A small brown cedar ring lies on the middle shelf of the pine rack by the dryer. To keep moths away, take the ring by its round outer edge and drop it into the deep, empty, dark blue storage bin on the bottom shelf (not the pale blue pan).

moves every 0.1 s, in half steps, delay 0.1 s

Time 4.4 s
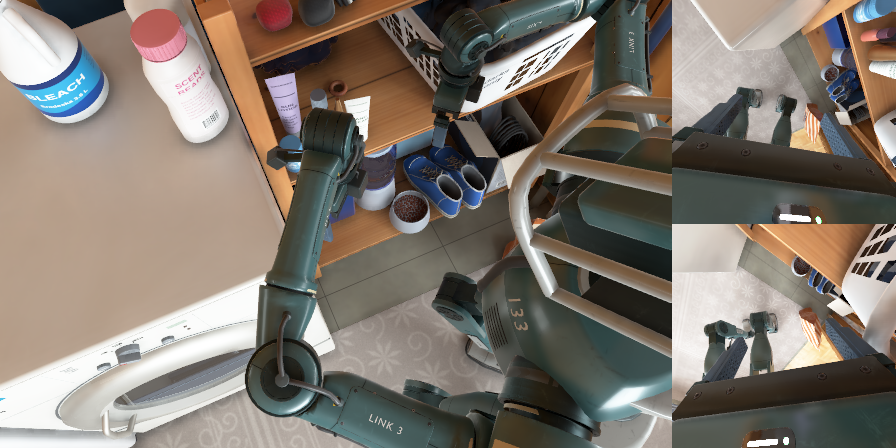C567 R535712392500600500539500592110e602669421 L484697340500600499538501592110e470656268

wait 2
R498502496497502500500
R496506489494506501500
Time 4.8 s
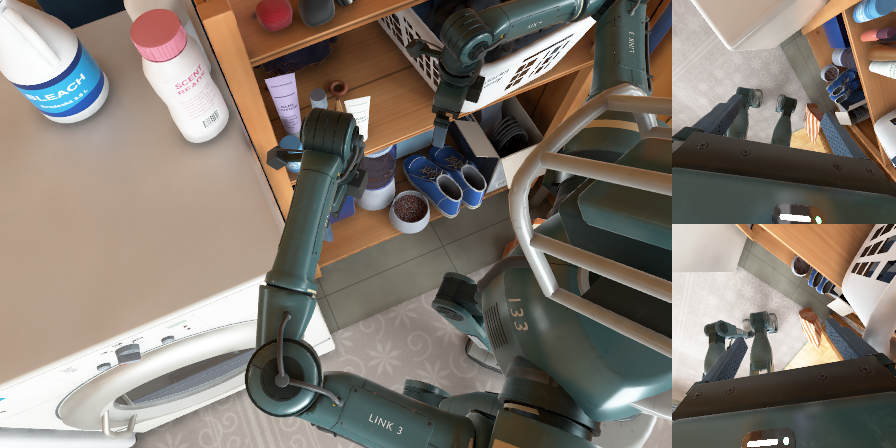C567 R535712391500600500539500592110e602669421 L484697340500600499538501592110e470656268

R494510482492508501500
R492514472487512503500
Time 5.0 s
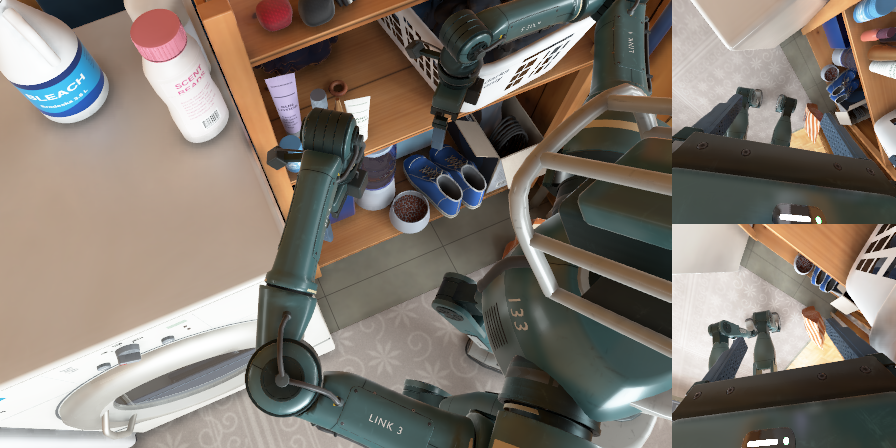C567 R534712390500600497541503591110e602669421 L484697340500600499538501592110e470656268

R490518465483516502500
R489520457479520501500
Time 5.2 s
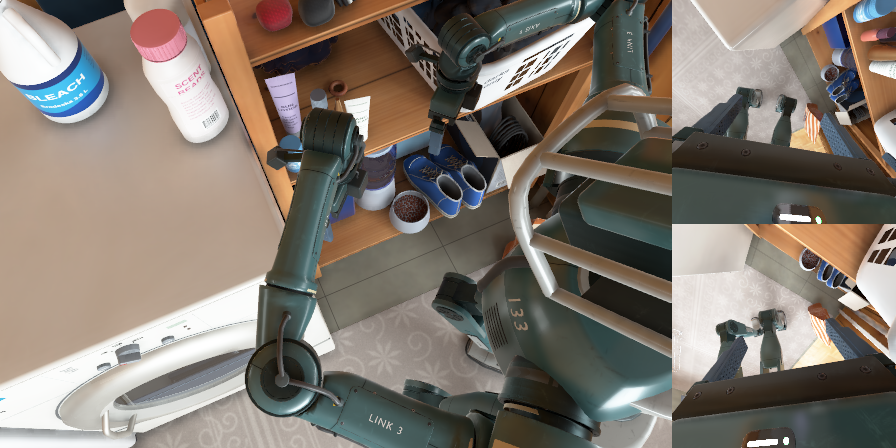C567 R533714387499600492546508589110e602670421 L484697340500600499538501592110e470656268

R487522450476526501500
R486520444472530500500e497514500 Le500498500
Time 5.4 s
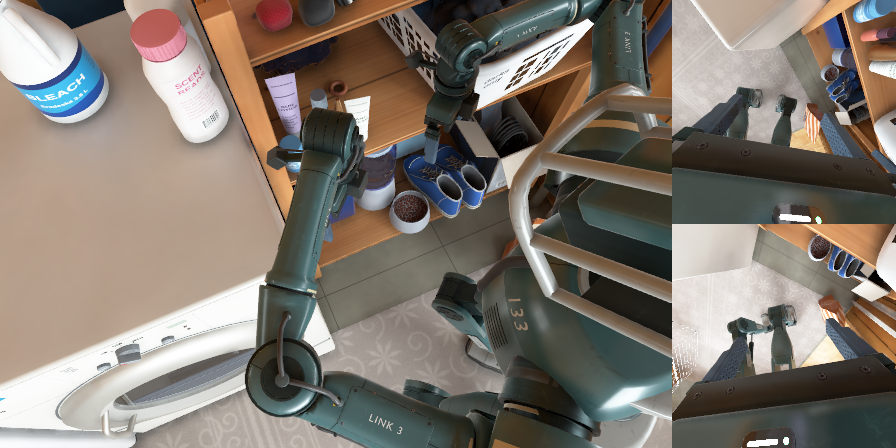C567 R532716382498599484553514584110e601670421 L484697340500600499538501592110e470656268

R486520439469534497500e496518499
R484520432464538493500e494518501
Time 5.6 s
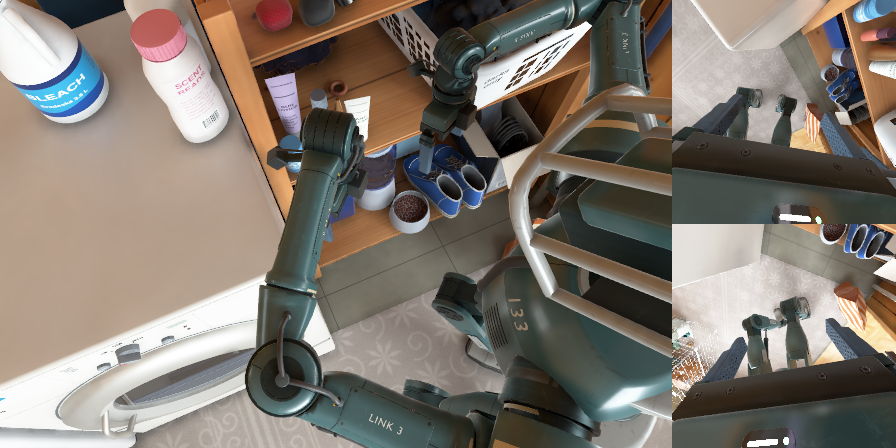C567 R531718376496597475562523575110e601671421 L484697340500600499538501592110e470656268

R483516426460542492500e496514499
R483512423456548487500e498518499
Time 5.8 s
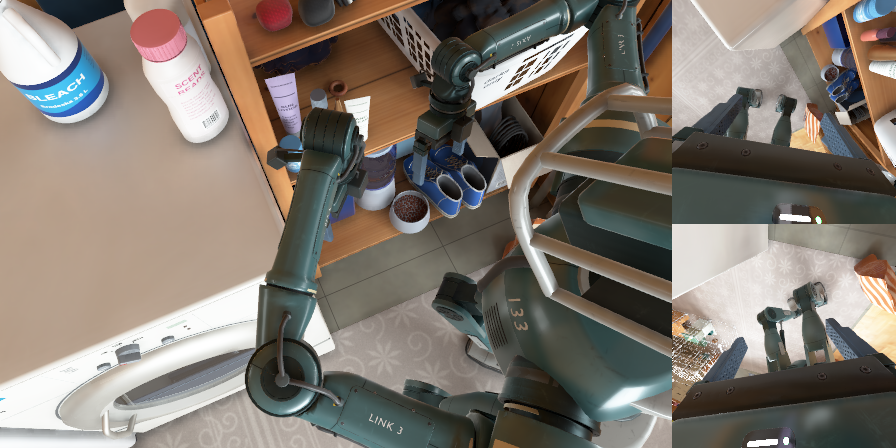C567 R529721369494592462573530562110e600673421 L484697341500600499538501592110e470656268

R483508423453552482500e498520499
R481504422450554476500e498522499
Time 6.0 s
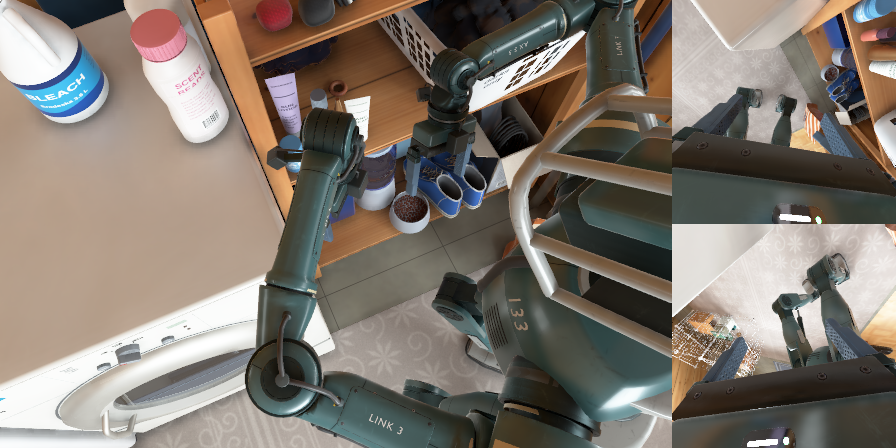C567 R527722361490586450584534542110e599675421 L484697340500600499538501592110e470656268

R479498425448558472500e500522497
R478492430444560467500e505524497
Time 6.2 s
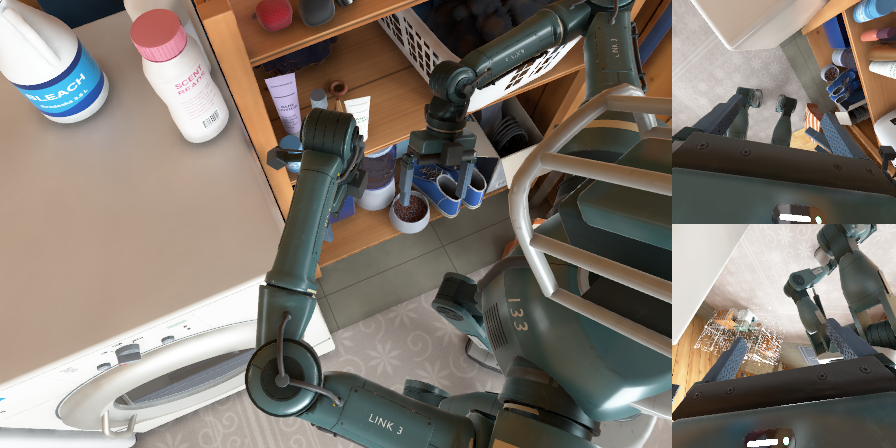C567 R525722352486576437593532518110e599678421 L484697340500600499538501592110e470656268

R474490437442562460500e505526497
R472488446439564454500e508528494
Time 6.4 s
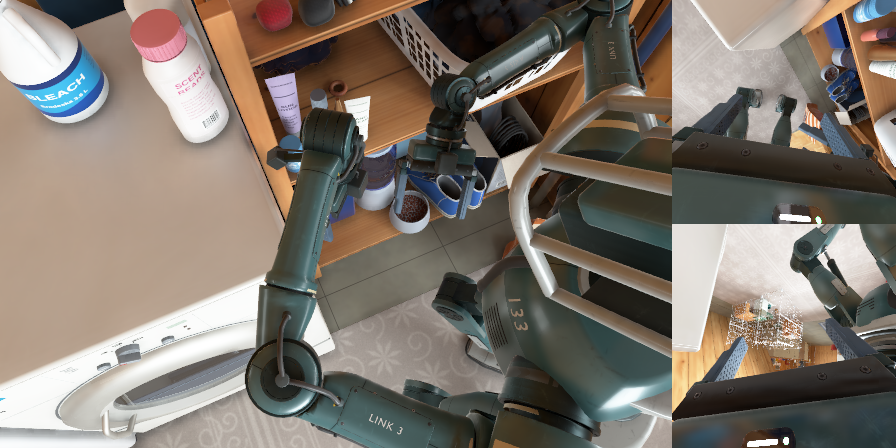C567 R522721345480564426598520491110e599680421 L484697340500600499538501592110e470656268

R469488456437566450500e512528492
R467490468438566446500e512526492
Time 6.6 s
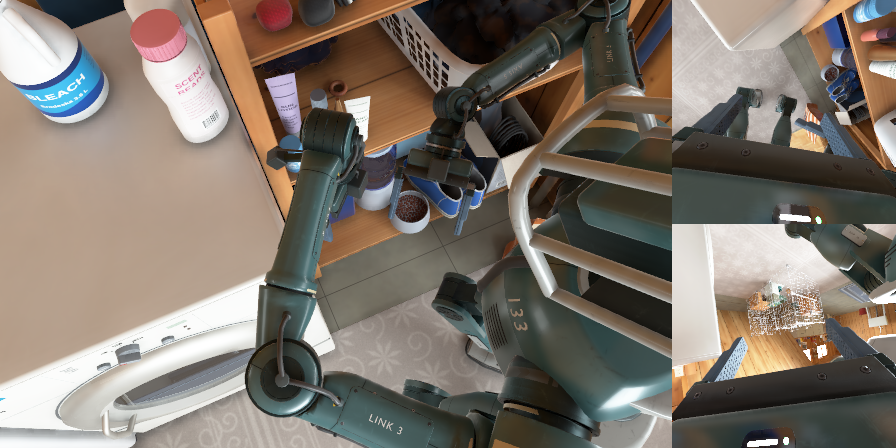C567 R519720340471551419594498466110e600683420 L484697340500600499538501592110e470656268

R464492481436564442500e513528490
R462498492435564441500e516526490
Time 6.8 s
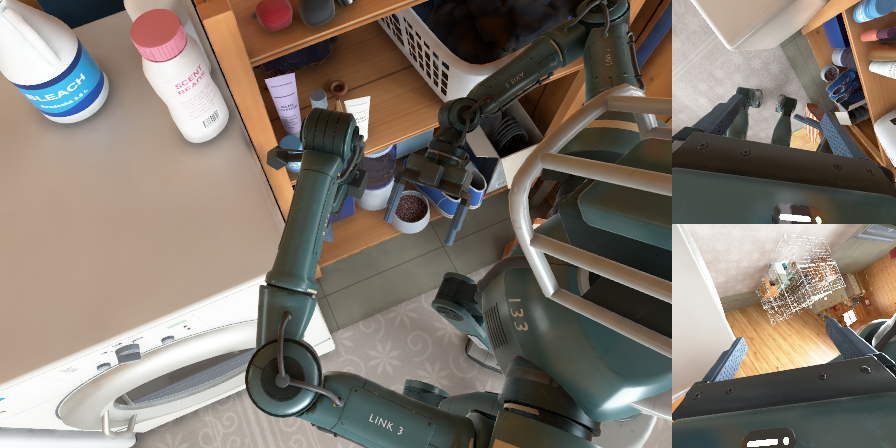C567 R516719336461539417580470448110e601686419 L484697340500600499538501592110e470656268

R465506505433564439500e520524488
R467514517433564439500e524524486
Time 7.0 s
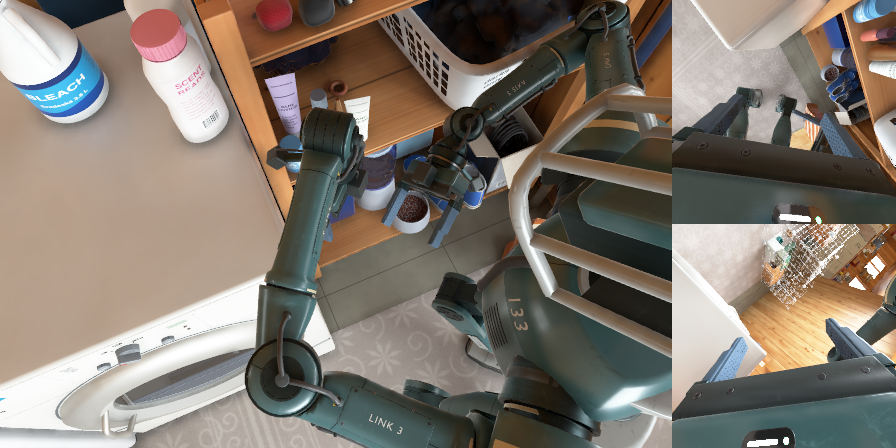C567 R512719336448529419557441442110e603689418 L484697341500600499538501592110e470656268

R470524527433564439500e524522486
R477534533435562441500e524520486
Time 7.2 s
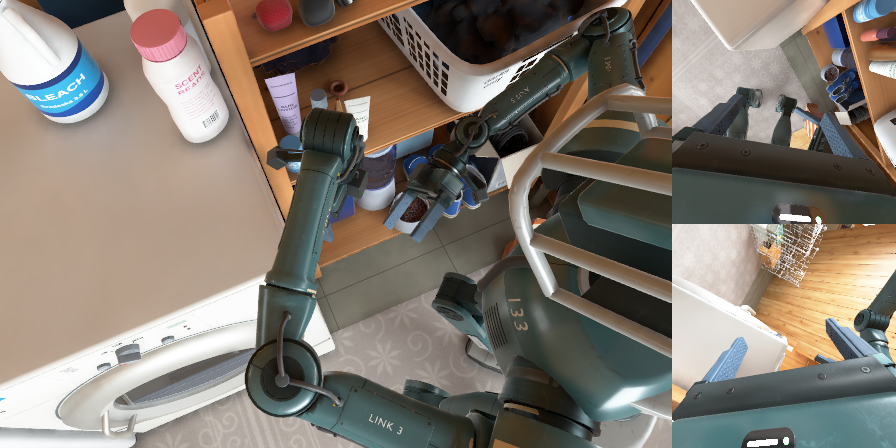C567 R508721338436523427528418450110e605691417 L484697340500600499538501592110e470656268

R485542540436560442500
R493550546440560444500
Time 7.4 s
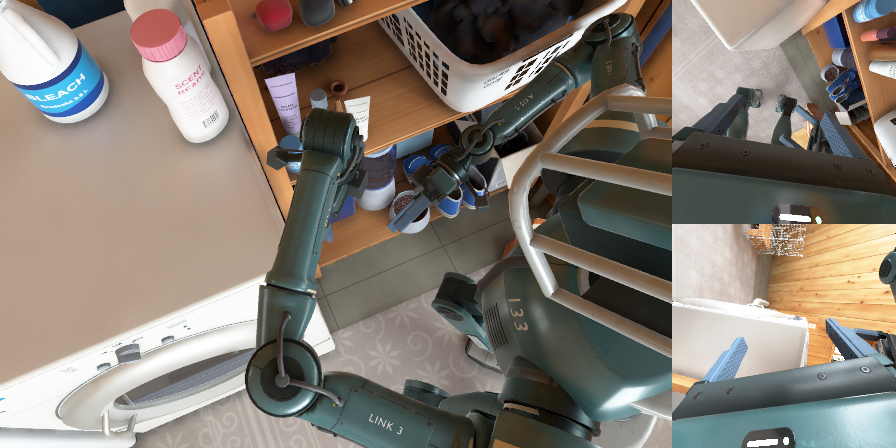C567 R506725342425522437499405468110e608694416 L484697340500600499538501592110e470656268

R500556550443560447500e528510485
R512562549446558452500e528508485
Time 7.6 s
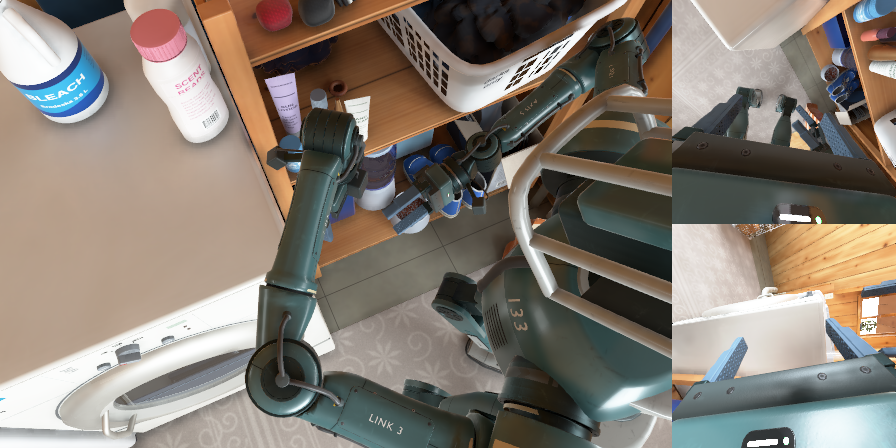C567 R506731347418526449475404492110e611695414 L484697340500600499538501592110e470656268

R520562548451556456500e526506485
R527562546454554459500
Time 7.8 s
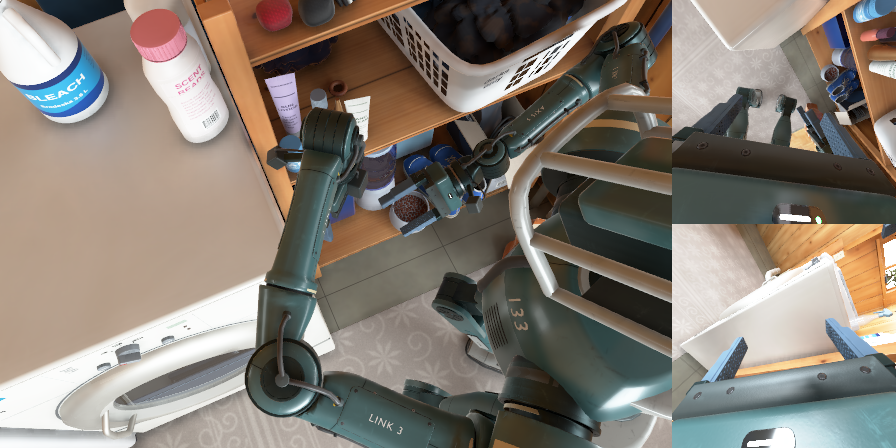C567 R507737352413531462460410517110e614696412 L484697340500600499538501592110e470656268

R532560542460550461500
R535556539466548466500
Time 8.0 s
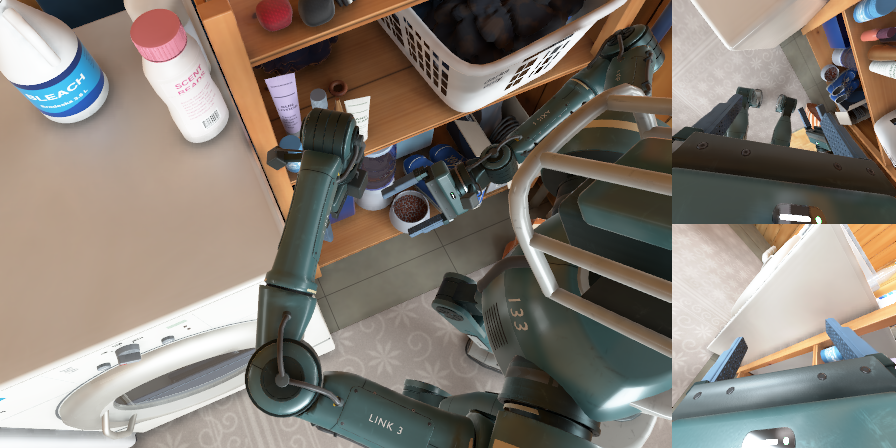C567 R510744357412539473453421540110e617697411 L484697340500600499538501592110e470656268

R537552534469544472500
R538546529474540475500
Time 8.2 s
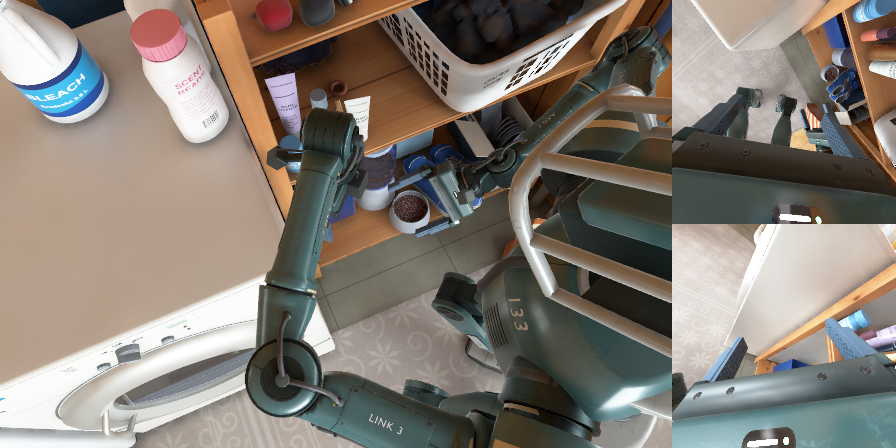C567 R514749361413547483453433557110e619697410 L484697340500600499538501592110e470656268

R538542526478534476500
R532534521483528480500e507494498
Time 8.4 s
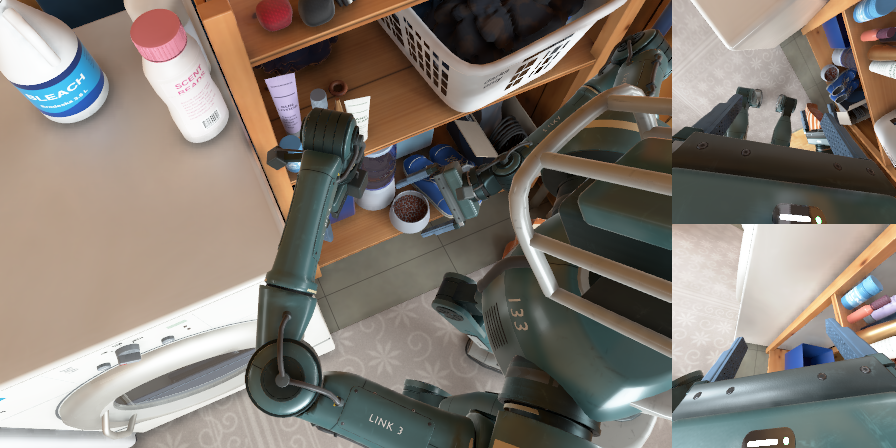C567 R518754363416553491456443570110e622697408 L484697340500600499538501592110e470656268

R527526517486524486500e505496497
R521520512491518490500e505498497
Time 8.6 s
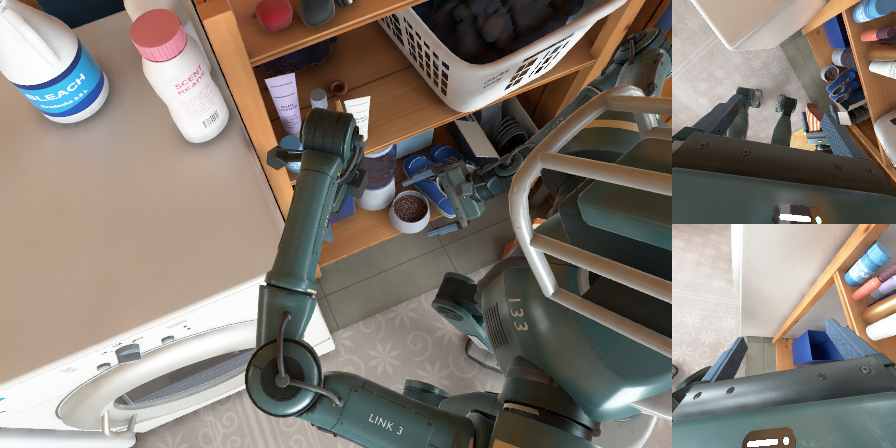C567 R521757366419558495460450577110e623696408 L484697340500600499538501592110e470656268

R515512507495512493500e504498498
R507508504498506496500e501502498
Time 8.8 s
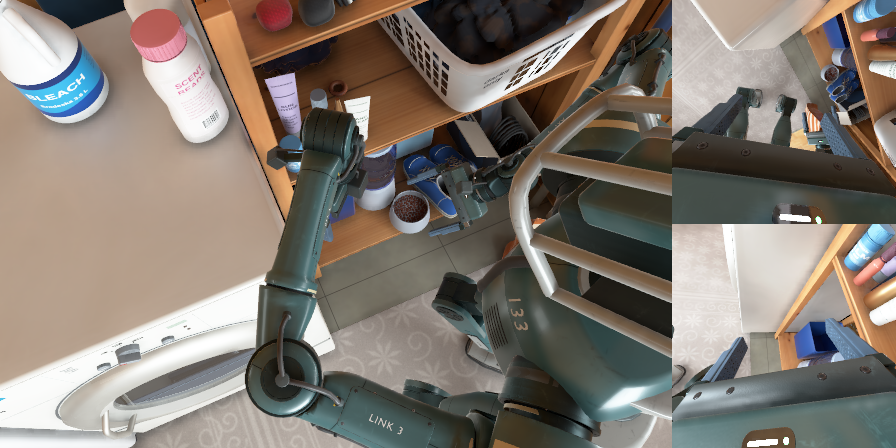C567 R523759367421561498463454581110e623696407 L484697340500600499538501592110e470656268

hold
R500500500
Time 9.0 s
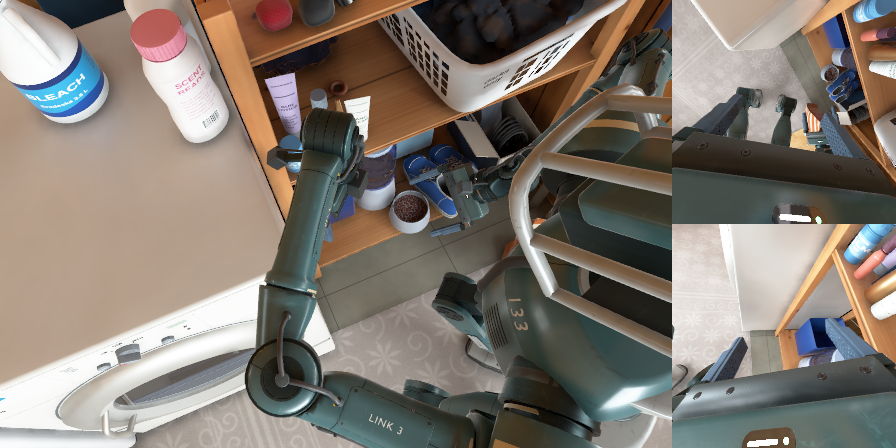C567 R524760367421562499464455582110e624696407 L484697340500600499538501592110e470656268

hold
hold
R494504501497508503460
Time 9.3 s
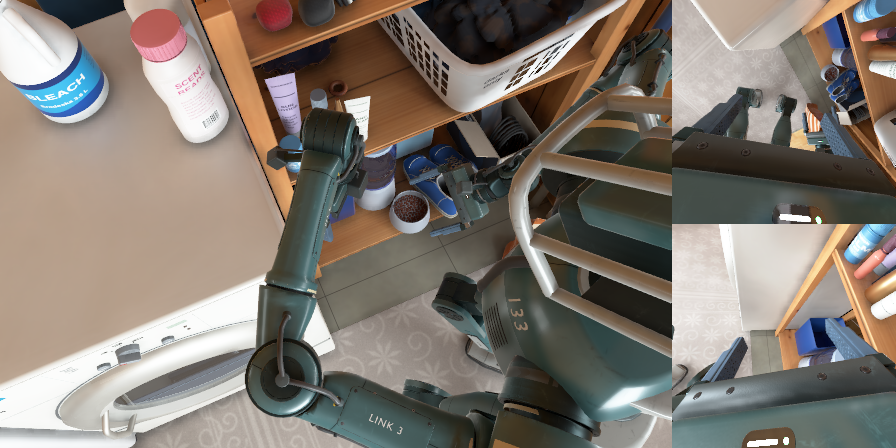C567 R524760367421562499464455582110e624696407 L484697340500600499538501592110e470656268

R489510501495516506500
R483514499492522509500
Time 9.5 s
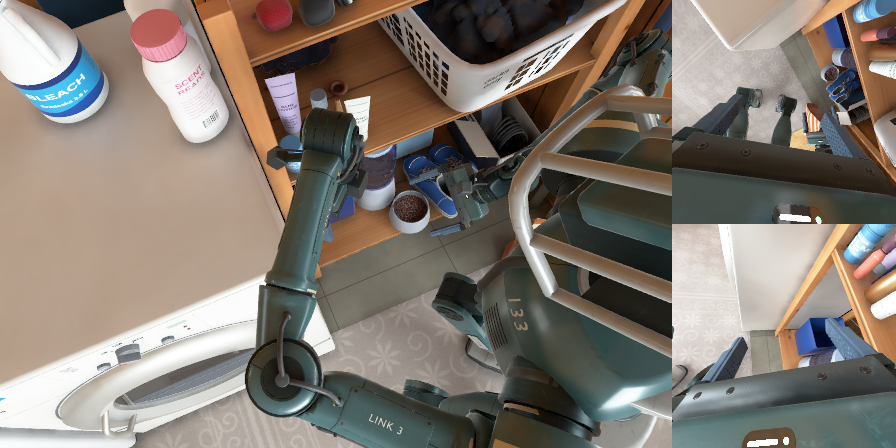C567 R524760367421561500466455583106e624698406 L484697340500600499538501592110e470656268

R480514499492528509500
R477512499494532511500
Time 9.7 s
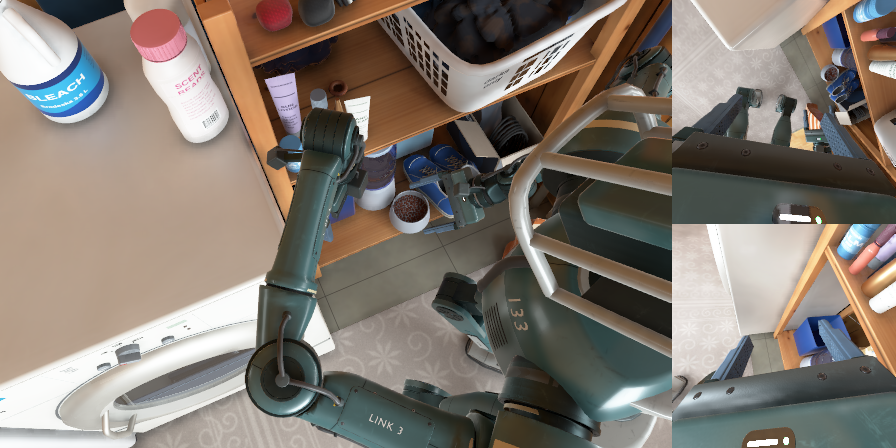C567 R522761367419558505474456586088e626704401 L484697340500600499538501592110e470656268

R476508498493536512500
R476502501493536512500
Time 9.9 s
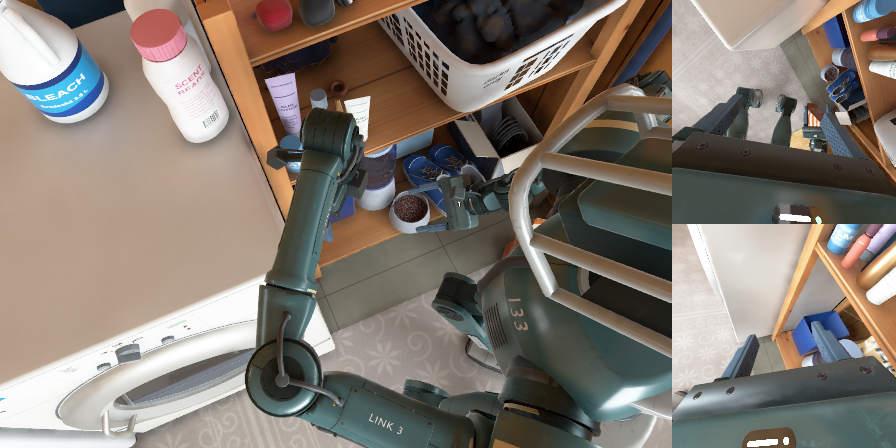C567 R519763367418556513486458590070e628712394 L484697340500600499538501592110e470656268

R476496501493536512500
R477490502495538512500
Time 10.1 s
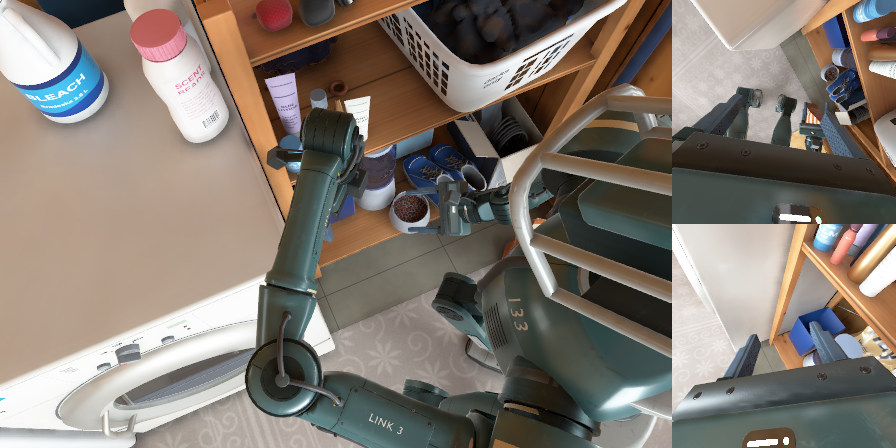C567 R517763367418552523500460592070e629720385 L484697340500600499538501592110e470656268

R477484502497538510500
R478476505497536510500
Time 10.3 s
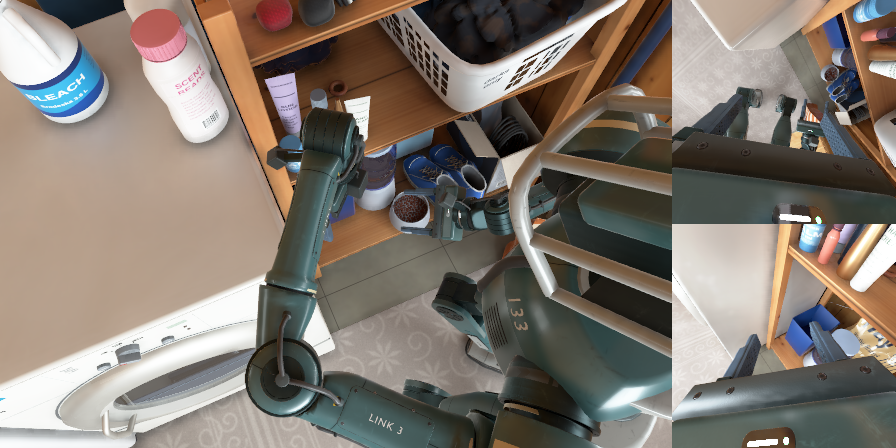C567 R514762367419549533514462592070e628727375 L484697341500600499538501592110e470656268

R478472511497536510500e465546432
R479464516498538509500e451540456
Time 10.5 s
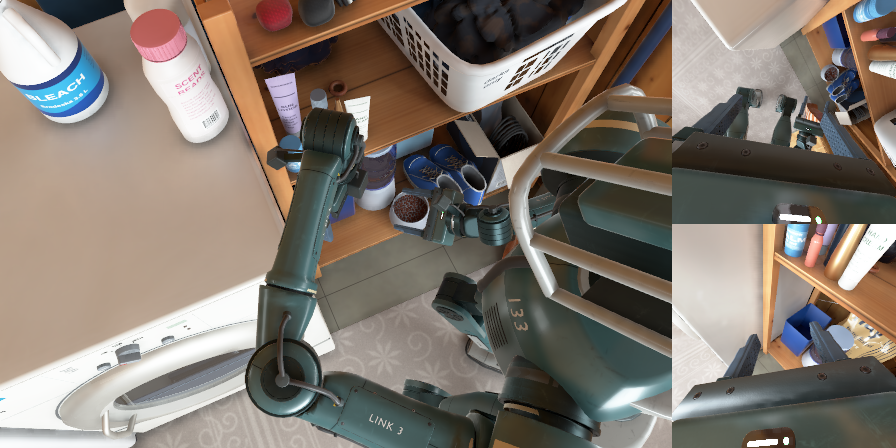C567 R512760367423547543528464589070e626733366 L484697340500600499538501592110e470656268

R479456522498538509500e438538477
R479446529498538509500e432536475
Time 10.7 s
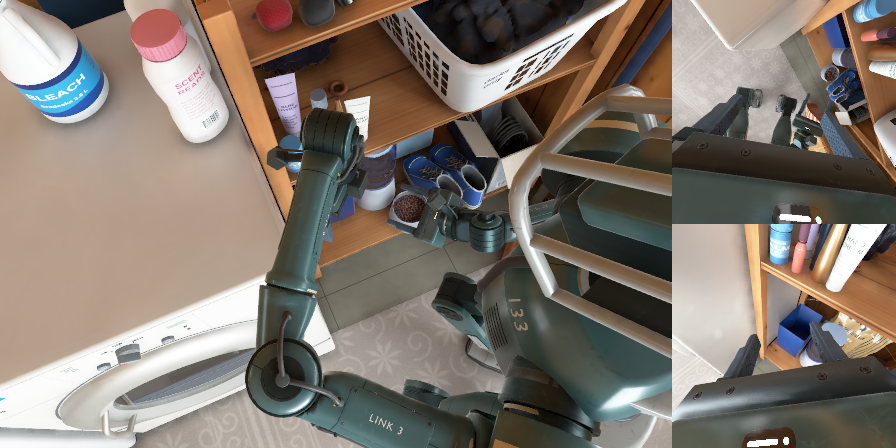C567 R509756369428544553541466585070e621737361 L484697340500600499538501592110e470656268

R479440537499538507500e426536470
R479428550499538504500e417534459
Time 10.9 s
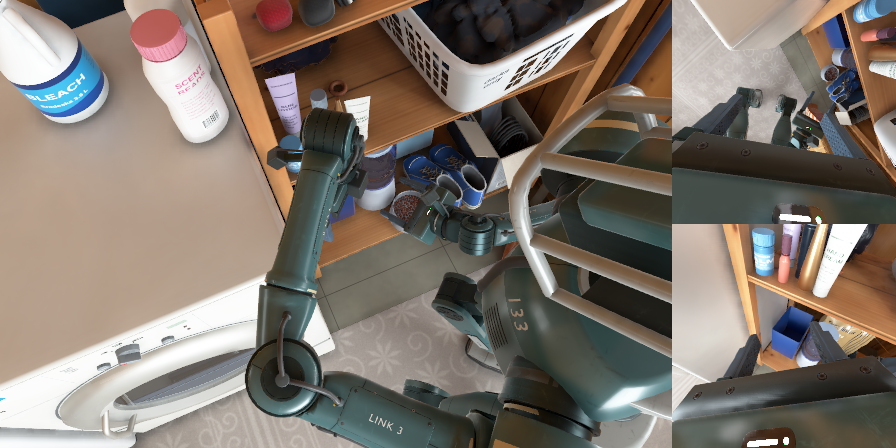C567 R507751372434543562554469578070e614741359 L484697341500600499538501592110e470656268

R480422561497536503500
R484420570497532503500
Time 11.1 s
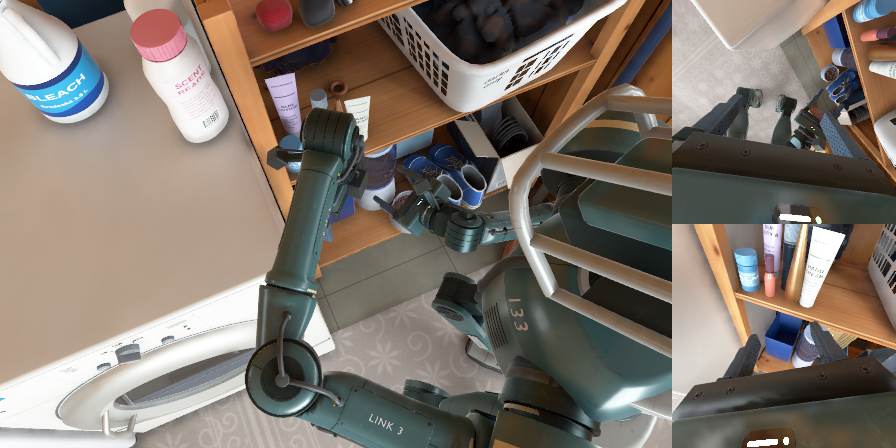C567 R505743377443541571565470570070e605745355 L484697340500600499538501592110e470656268

R484424578496528502500
R485430587494520501500
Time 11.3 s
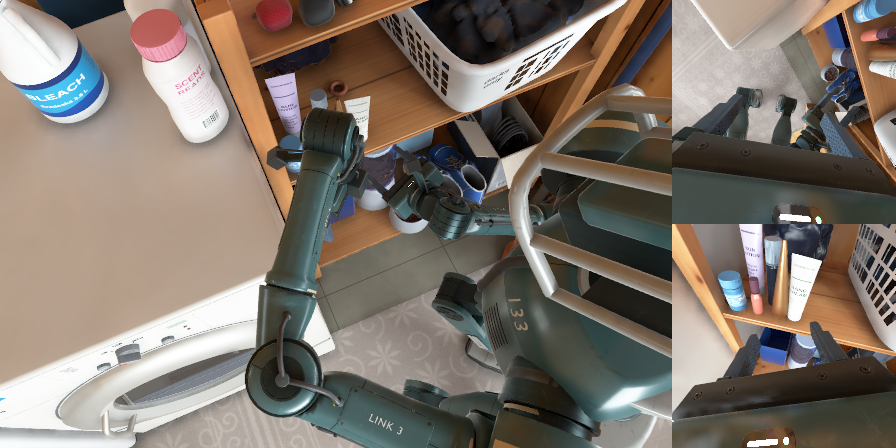C567 R503734384451542577573471562070e595747352 L484697340500600499538501592110e470656268

R485438589493514499500
R486448595491510498500e423488548
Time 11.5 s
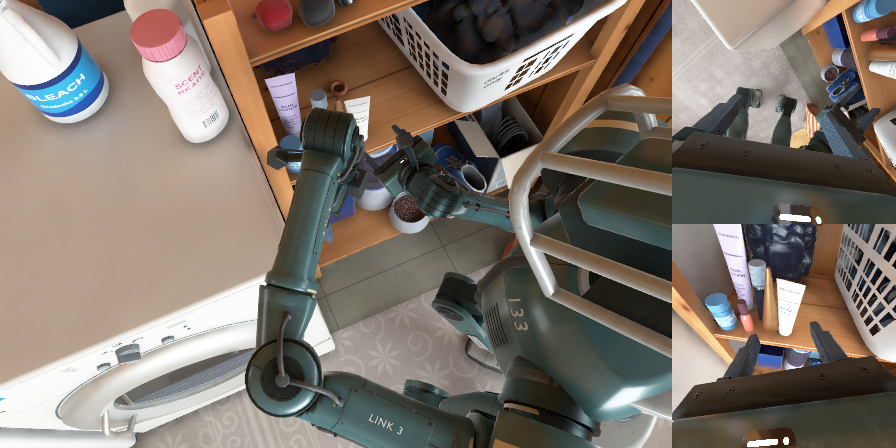C567 R501727393458543580578473556070e585748353 L484697340500600499538501592110e470656268

R487456601490506497500e433482559
R486468605487500497500e446478562
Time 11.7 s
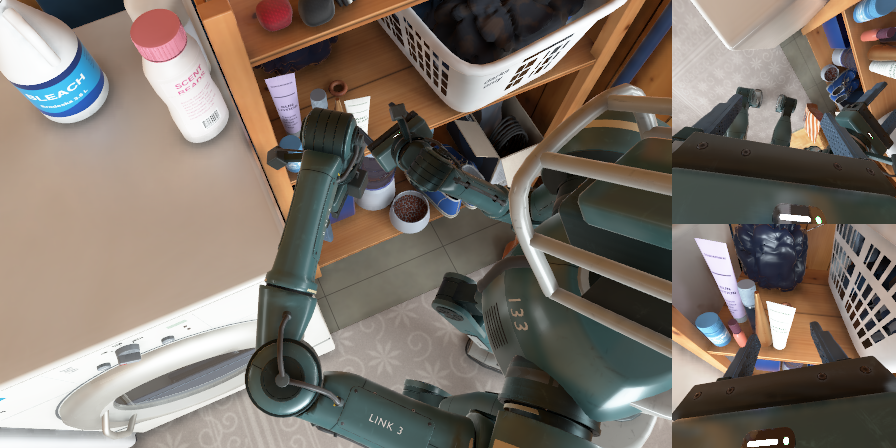C567 R500721403461546580580474554070e576747358 L484697340500600499538501592110e470656268

R483482605485494496500
R477498603482490493500
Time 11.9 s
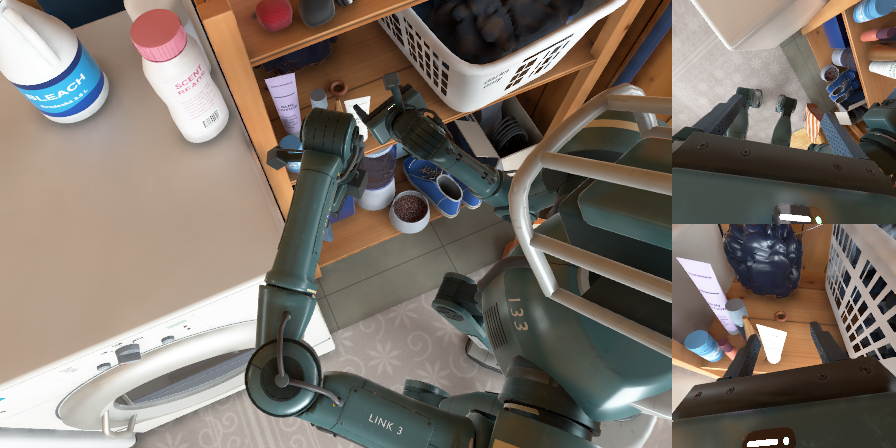C567 R498717415462550578580475555070e570744364 L484697340500600499538501592110e470656268

R472514599480486493500
R469534591478484492500
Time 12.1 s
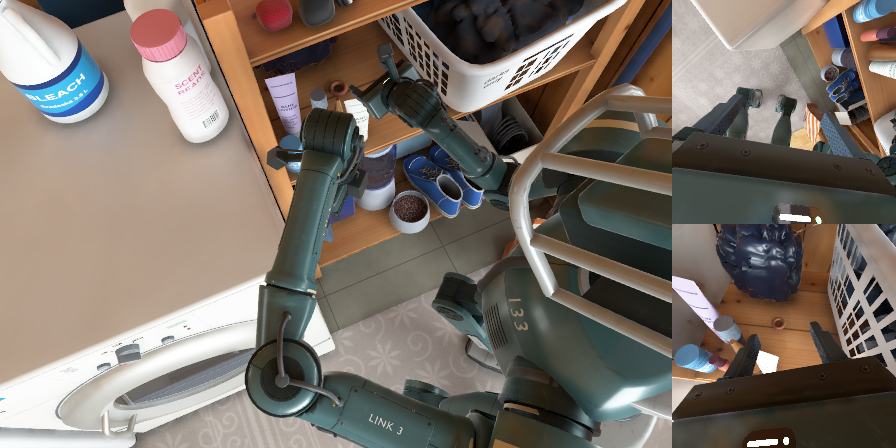C567 R496717426461556573578477559070e566741371 L484697340500600499538501592110e470656268

R465554580475482490500
R459572568472480490500
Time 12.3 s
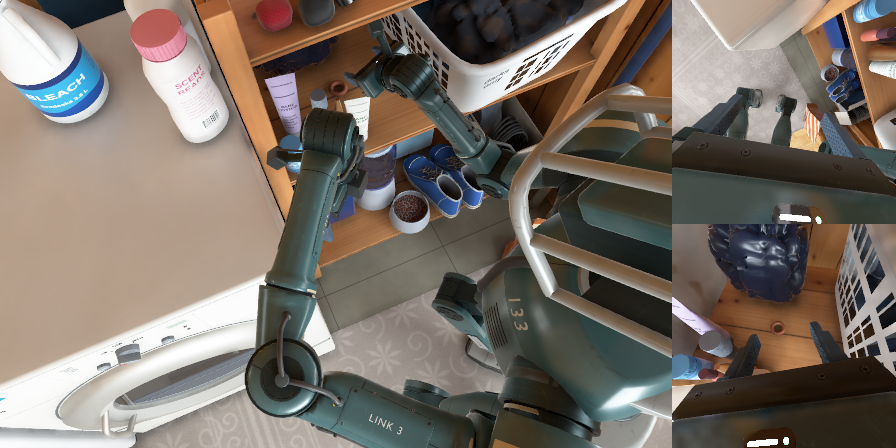C567 R493719436459563566574480565070e563738376 L484697340500600499538501592110e470656268

R457586555472478490500
R460592539472478490500
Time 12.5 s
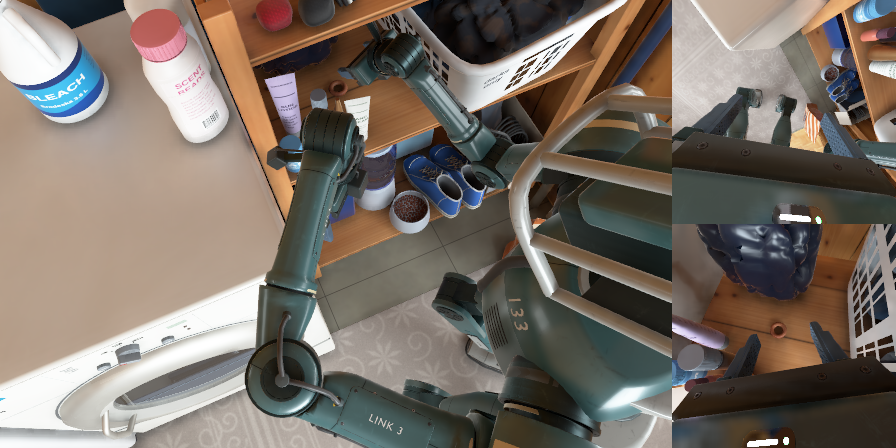C567 R489726443458571556568484572070e561735380 L484697340500600499538501592110e470656268

R466588529475480490500
R474578515481484492500
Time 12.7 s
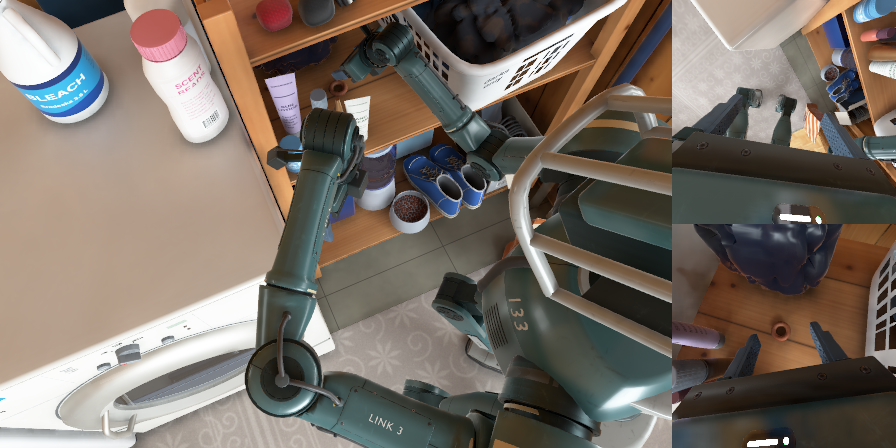C567 R484736448456578545562490578070e559733384 L484697340500600499538501592110e470656268

R481566507485488493500
R486548504489492494500
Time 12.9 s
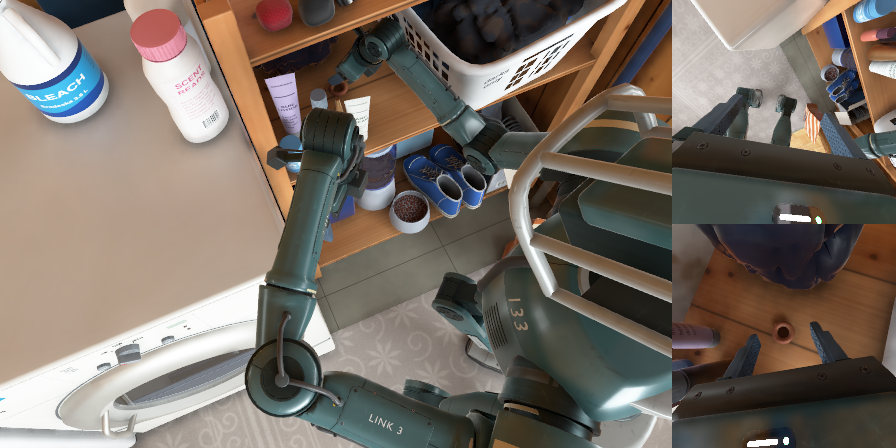C567 R481744450456583536556494582070e557731386 L484697340500600499538501592110e470656268

R490534502493494496500
R492526501496496499500
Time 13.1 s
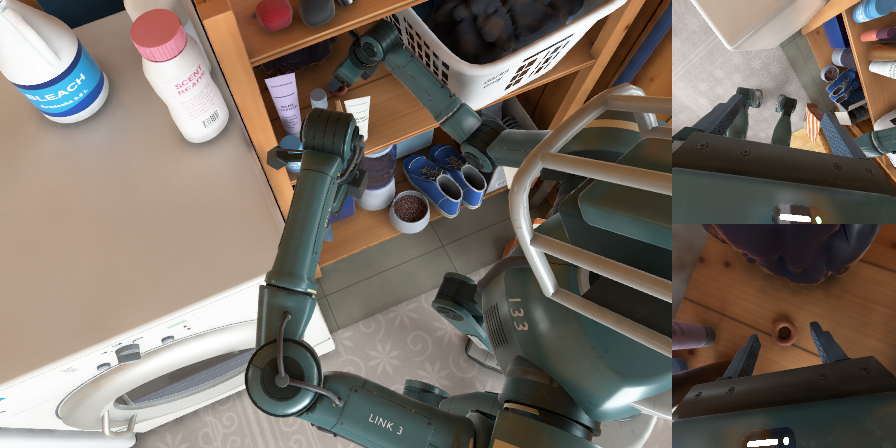C567 R480749451457585531554496584070e556730387 L484697340500600499538501592110e470656268

R493526499496496499500
R494524498494496498500
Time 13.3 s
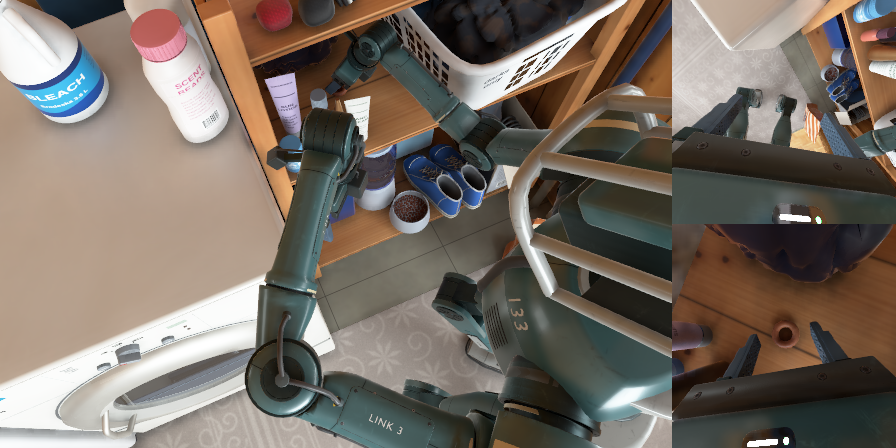C567 R479752451457586528552498585070e555729387 L484697340500600499538501592110e470656268

R496522499494496498500
R497514500
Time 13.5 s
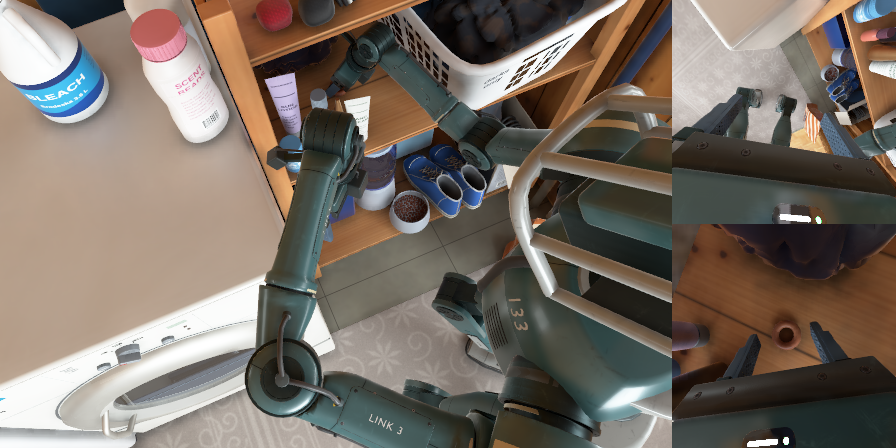C567 R478754451458587526551499586070e555729387 L484697340500600499538501592110e470656268

hold
hold
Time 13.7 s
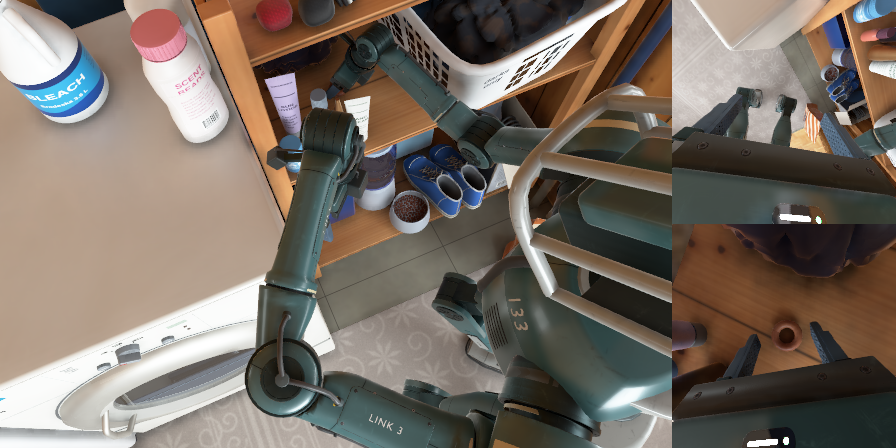C567 R478756451458587524550500587070e554728387 L484697340500600499538501592110e470656268

hold
R500502500
R499506502
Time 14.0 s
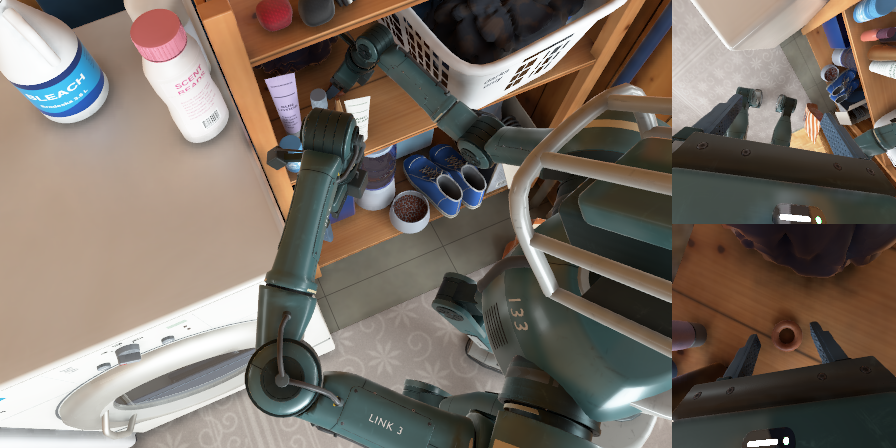C567 R478756451458587524550500587070e554728387 L484697340500600499538501592110e470656268

R497510503
R496510505
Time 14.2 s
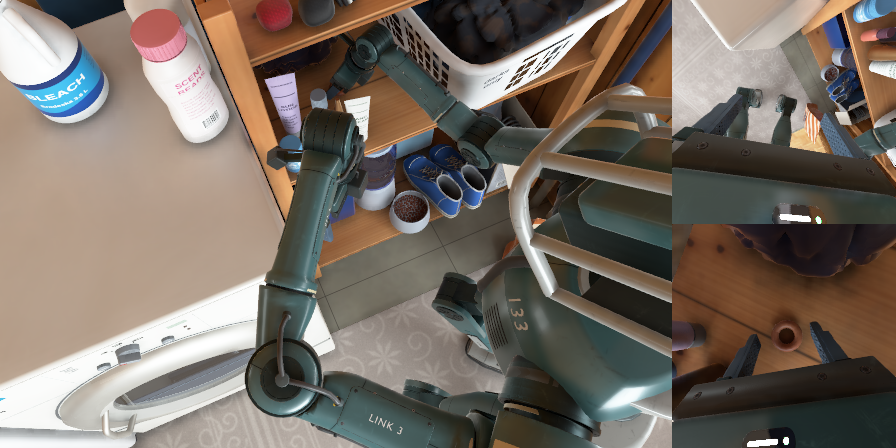C567 R478757451458587524550500586070e554728387 L484697340500600499538501592110e470656268

R497510503
R499510502
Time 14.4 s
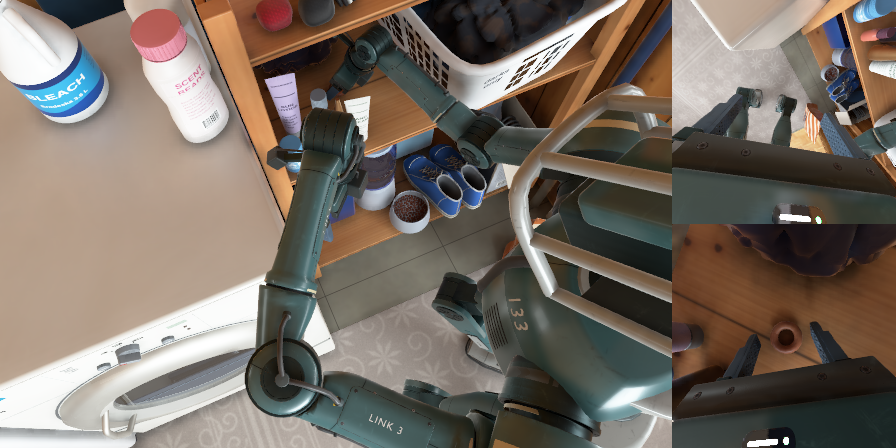C567 R477758452458587524550500586070e554728387 L484697340500600499538501592110e470656268

R500512500
R500512500
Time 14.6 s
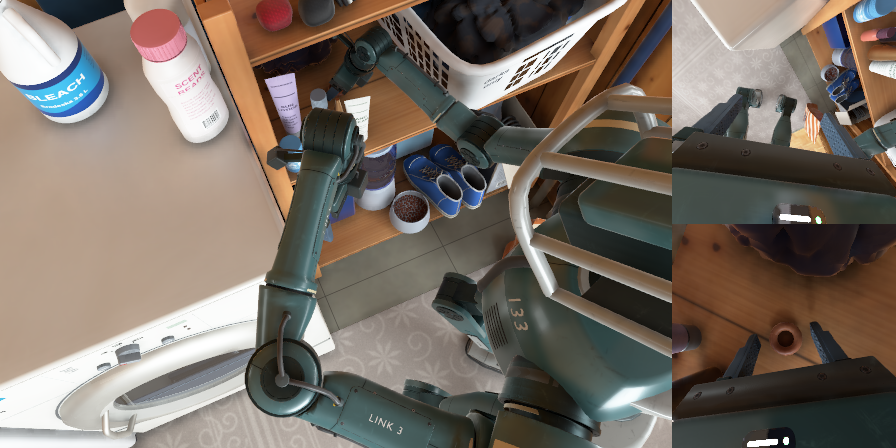C567 R477759452458587524550500586070e554728387 L484697340500600499538501592110e470656268

R500512500
R500512500
